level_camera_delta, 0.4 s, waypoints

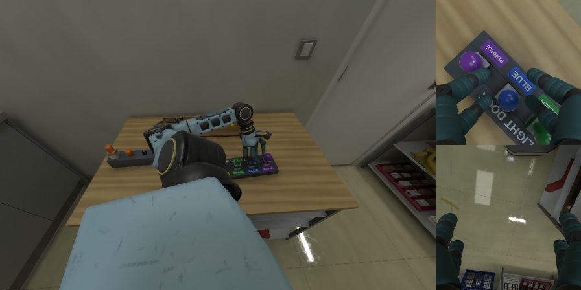R 395 344 -157, 0 100 0, -27 0 96, 112, tips 19 -66 131, 19 66 131, -19 66 131, -19 -66 131. L 174 514 404, 38 88 -28, -59 0 -80, 41, tips 19 28 131, 19 -28 131, -19 -28 131, -19 28 131. Base. Head 74 47. Camera 617, 0 74 68, 100 0 0

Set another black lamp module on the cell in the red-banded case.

R500500500500500500500 L501486500500500500501i500500500m500500500r500500500 B500500500 E499500
